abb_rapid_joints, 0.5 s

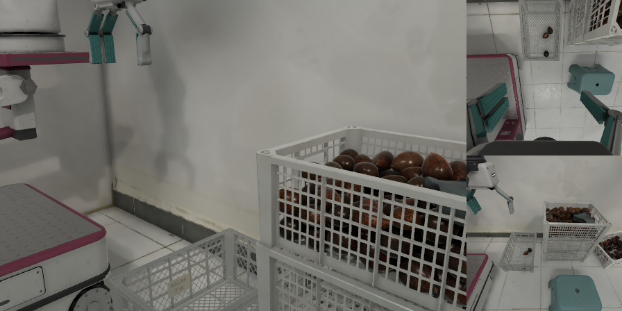R joints 94 34 -1 114 2 32 -95, 331 -470 625, 1 -1 -100, -3 -100 1, 120. Torso joints 140. Camera -48 -1087 658, 70 67 -26, 69 -72 -1
MoveAbsJ [93.8,33.6,-1.1,113.7,2.1,32.3,-94.7], vmax, fine, tool0;
g_MoveTo 120.0;
Set_torso [140.0];

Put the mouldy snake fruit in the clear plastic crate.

MoveAbsJ [82.5,42.7,-2.1,99.0,4.8,35.4,-80.5], vmax, fine, tool0;
